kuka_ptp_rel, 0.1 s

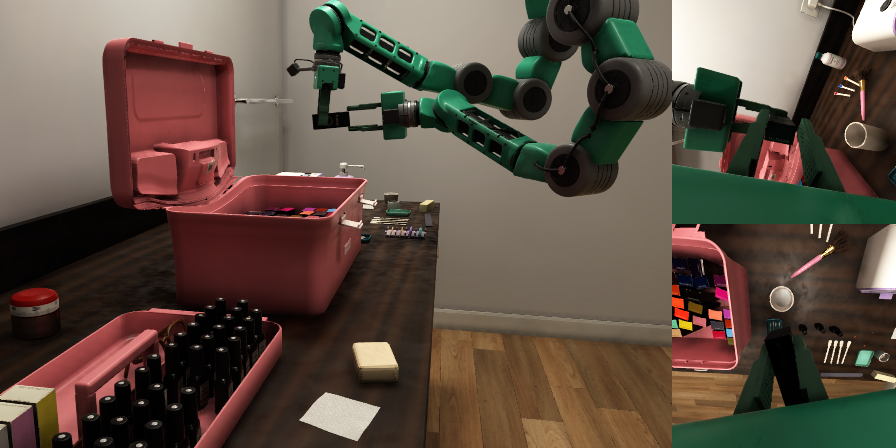R joints -23 21 69 26 121 147 -53, 543 -2 1021, 7 2 -100, 30 -96 0, 24. L joints -47 -34 50 95 100 59 -46, 483 -36 1039, 99 -5 -9, -9 -3 -100, 37. Torso joints 341. Base. Camera 248 1418 1086, 17 -96 -21, -98 -18 1

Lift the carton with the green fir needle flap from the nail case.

R: GRIP(21.9)
L: PTP_REL {A1 -0.23, A2 -0.14, A3 0.01, A4 0.15, A5 -0.21, A6 0.24, A7 0.02}
L: GRIP(33.9)
